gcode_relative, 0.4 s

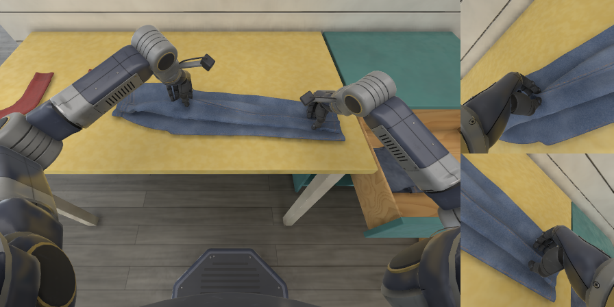R 530 -254 819, 0 0 -100, 100 -1 0, 31, tips 15 24 124, 21 69 126, 4 70 125, -12 70 122, -28 71 109. L 577 135 841, -17 0 -99, -99 0 17, 0, tips 15 -49 121, 23 -59 126, 4 -56 125, -13 -51 122, -28 -53 109. Base. Head 0 58. Camera 102 0 1313, 53 0 -85, 0 -100 0

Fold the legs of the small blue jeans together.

T1 G91 G1 X0.0 Y0.0 Z0.0 A0.0 B0.0 C0.0 S0.0
T1 M100 (thumb) 2.4 23.8 -8.4
T1 M100 (index) -0.9 -14.2 -4.2
T1 M100 (middle) 0.0 -7.5 -2.2
T1 M100 (ring) 0.0 -4.5 -0.5
T1 M100 (little) 0.9 -3.3 0.0
